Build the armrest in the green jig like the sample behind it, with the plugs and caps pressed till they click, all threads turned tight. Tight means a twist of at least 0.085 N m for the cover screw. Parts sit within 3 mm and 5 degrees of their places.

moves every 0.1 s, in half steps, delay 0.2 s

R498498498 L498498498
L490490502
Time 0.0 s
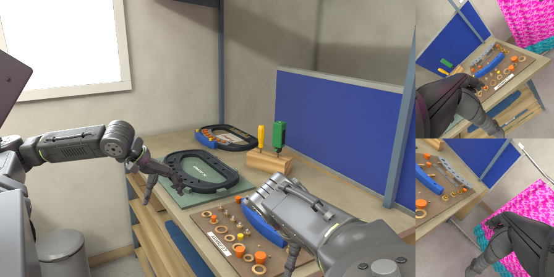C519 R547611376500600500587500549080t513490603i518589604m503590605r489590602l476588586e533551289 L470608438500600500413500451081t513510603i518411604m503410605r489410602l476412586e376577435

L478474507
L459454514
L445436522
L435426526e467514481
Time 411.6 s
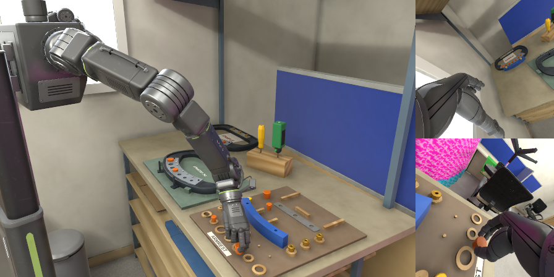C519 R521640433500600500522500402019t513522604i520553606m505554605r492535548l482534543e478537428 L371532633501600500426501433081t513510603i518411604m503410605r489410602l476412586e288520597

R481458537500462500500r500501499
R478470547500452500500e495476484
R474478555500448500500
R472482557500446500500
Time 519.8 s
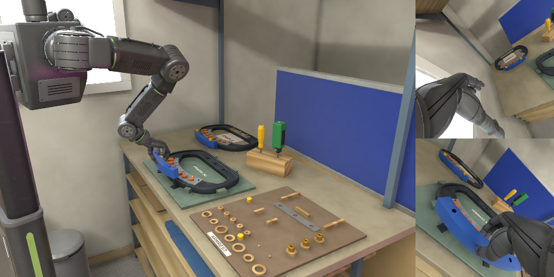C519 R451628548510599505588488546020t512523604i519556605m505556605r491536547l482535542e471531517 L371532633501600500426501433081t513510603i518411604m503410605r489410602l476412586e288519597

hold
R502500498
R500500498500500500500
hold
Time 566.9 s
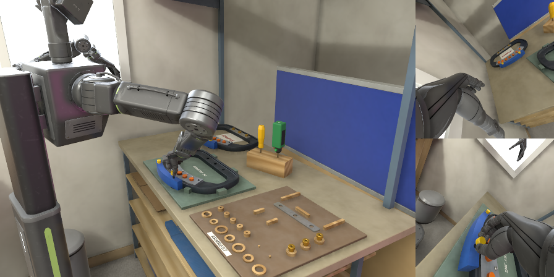C519 R466634531490598517456480588010t513527604i520551605m505550605r492536547l482535543e497554444 L382562639501600500425501433081t513510603i518411604m503410605r489410602l476412586e299549604

R500508504502500504500
R498506504500500502500
R496504504492500498500e509492520
R496502504484500491500e515480535
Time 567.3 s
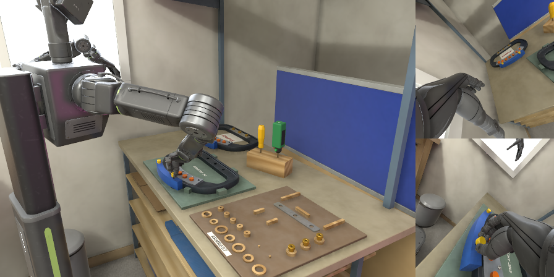C519 R466636531486598517456478587010t513527604i520551605m505550605r492536547l482535543e497557445 L383562639501600500425501433081t513510603i518411604m503410605r489410602l476412586e299549604

R494504504474500487500e518476543
R496504506469500485500
R498504504474502487500
hold
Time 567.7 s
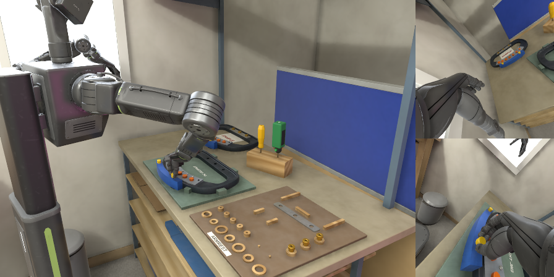C519 R466637532489599509456488589010t513527604i520550605m505550605r492536547l482535543e499554451 L383562639501600500425501433081t513510603i518411604m503410605r489410602l476412586e299549603

hold
R500500498498500498500
hold
R500500498
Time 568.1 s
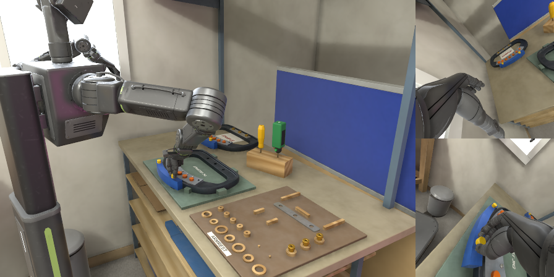C519 R466637532494600500456498590010t513527604i520550605m505550605r492536547l482535543e500554453 L382562639501600500425501433081t513510603i518411604m503410605r489410602l476412586e299549603

hold
hold
Rt501505499i500498500m500497499
Rt499500500i500499500m500499500
Rt500499500i500501500m500501500
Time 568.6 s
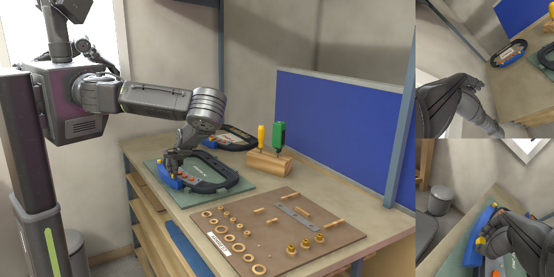C519 R466637532494600499456498590010t513527604i520550605m505550605r492536547l482535543e500554453 L382562639501600500425501433081t513510603i518411604m503410605r489410602l476412586e299549603

Rt500498500i500502500m500502500
Rt500498500i500503500m500503500
Rt500498500i500503500m500503500
Rt500496500i500505500m500507500r500500502l500499502
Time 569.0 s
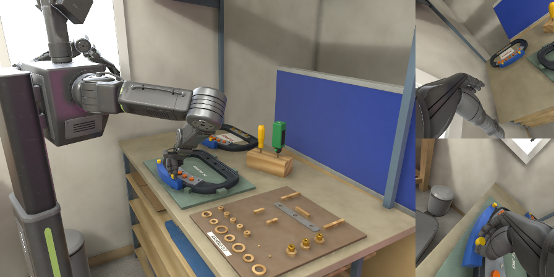C519 R466637532494600499456498590016t513524604i520553606m505552606r492536547l482535543e500554453 L382562639501600500425501433081t513510603i518411604m503410605r489410602l476412586e299549603

Rt500497500r500499503l500498503
Rm500504500r500498504l501498505
Ri500502500r500499505l500500503
Rl500500503
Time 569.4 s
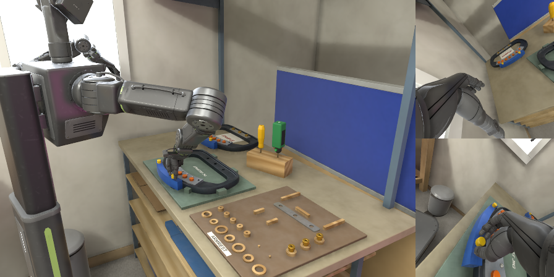C519 R466637532494600499456498590024t513521604i520557606m505558605r492535550l482533546e500554453 L382562639501600500425501433081t513510603i518411604m503410605r489410602l476412586e299549603

Rr500500503
hold
Rr500500502l501500501
R498492498
R498480498
R498466498l500499501
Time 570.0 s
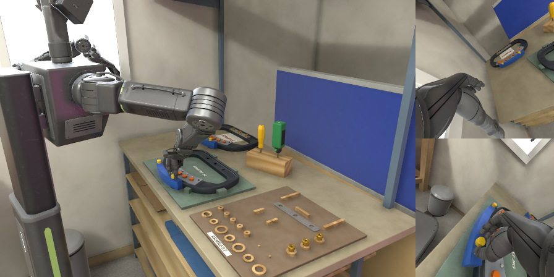C519 R466637532494600499456498590025t513521604i520558606m505558605r492534555l482533549e500554453 L382562639501600500425501433081t513510603i518411604m503410605r489410602l476412586e299549603

R498456498
R498458500
R498470498
hold
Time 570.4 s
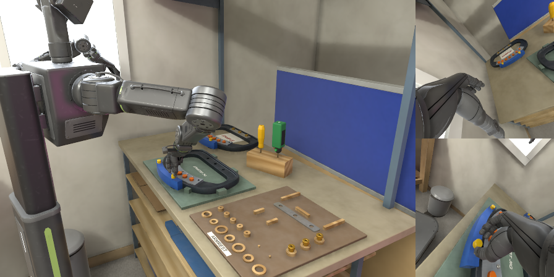C519 R466632532494600499456498590025t513521604i520558606m505558605r492534555l482533550e499551451 L382562639501600500425501433081t513510603i518411604m503410605r489410602l476412586e299549603

R500494498
hold
hold
hold
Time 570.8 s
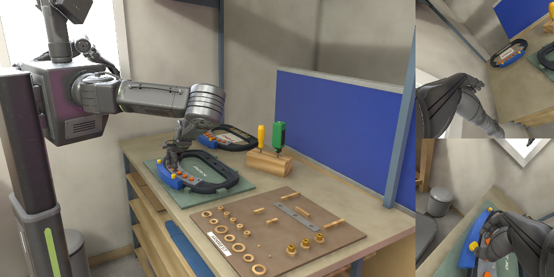C519 R466630532494600499456498590025t513521604i520558606m505558605r492534555l482532550e499550450 L382562639501600500425501433081t513510603i518411604m503410605r489410602l476412586e299549603

Rt500499500i500501500
Rt500492501i499509501m499493495
Rt500481501i497520501m499481481
Rt500473500i495526499m500480467
Rt500475498i495522497m501487467
Ri495513497m501497477
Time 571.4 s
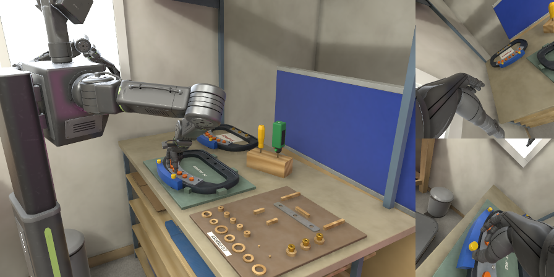C519 R466630532494600499456498590041t513505606i518576607m504541588r492534555l482532550e499550450 L382562639501600500425501433081t513510603i518411604m503410605r489410602l476412586e299549603

Rm500499490
Rm500499495
Rm500499497
R512498494500504498500t500508501i500495502
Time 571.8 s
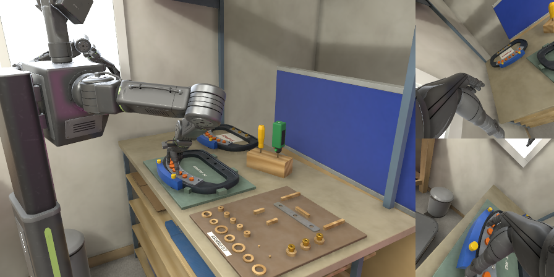C519 R466630532494600499456498590061t513489603i513589604m505537564r492534555l482532550e499550450 L382562639501600500425501433081t513510603i518411604m503410605r489410602l476412586e299549603

R536496489500514498500t500512497i500490499
R571496481500526496500t500515491i500489496
R601494472500538494500t500513487i500489490
R623494465500546492500t500511489i500489487
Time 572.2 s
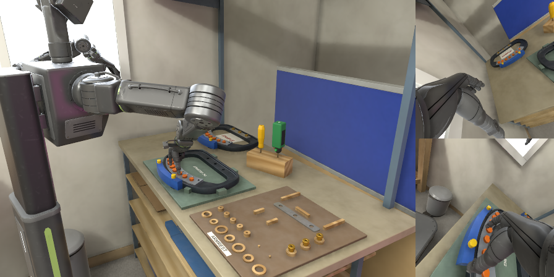C519 R470629531495600499461499592044t513501602i513579604m505536563r492534555l482532550e498550448 L382562639501600500425501433081t513510603i518411604m503410605r489410602l476412586e299549603

R634492459500550492500i500489491
R640492455498552492500i500496495
R640492451498554494500t500503499i500497499
R640492447498554496500i500498499m500500499
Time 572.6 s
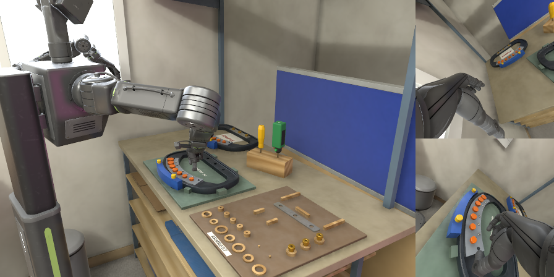C519 R490628526499600500484499599027t513512591i513567592m505536563r492534555l482532550e494550438 L382562639501600500425501433081t513510603i518411604m503410605r489410602l476412586e299549603

R638494443500554498500t501505499i501495499m500500498r500500498l500501498
R636496437500554498500t500501500i500499500m500500499r500499500l500501500
R633496433500556500500t500503500i500497500m500500499r500500499l500500499
R631498429500556500500t500499501i500501501m500500501r500500501l500500501
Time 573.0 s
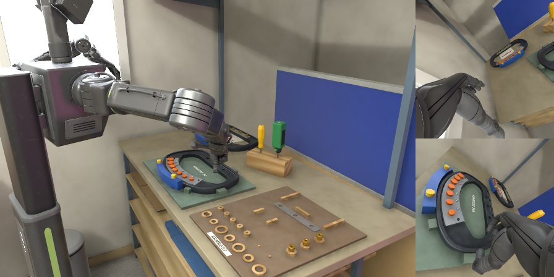C519 R511628518500600500513500599022t513515590i514564591m505536561r492534554l482533549e491550432 L383562639501600500425501433081t513510603i518411604m503410605r489410602l476412586e299549603

R629498427500556498500t500499500
R627502423500554498500
R623506419500554498500e502496498
R621512414500554498500
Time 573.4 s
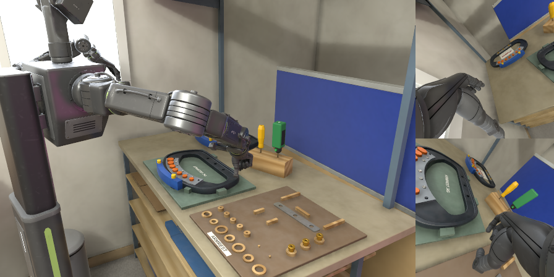C519 R531627507499600500541500591023t513515590i514564592m505536562r492534555l482533550e489550429 L383562639501600500425501433081t513510603i518411604m503410605r489410602l476412586e299549603

R619518410500552498500
R618526406498552498500
R616534402498550498500
R610540402498548500500
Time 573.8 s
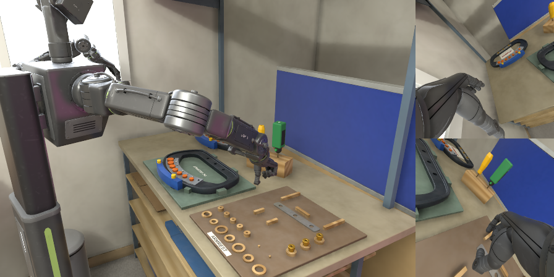C519 R550630494500600501565500576023t513515590i514564592m505536562r492534555l482533550e489550430 L383562639501600500425501433081t513510603i518411604m503410605r489410602l476412586e299549604

R604544406498544498500
R585548421498540498500
R560552444498534498500
R535546467500524498500
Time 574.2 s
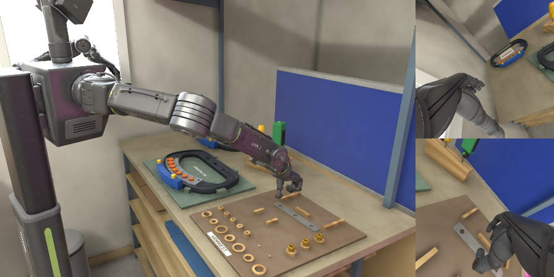C519 R567637479499600500583500556023t513515590i514564592m505536562r492534555l482533550e492553435 L383562639501600500425501433081t513510603i518411604m503410605r489410602l476412586e299549603

R517532485
hold
hold
hold
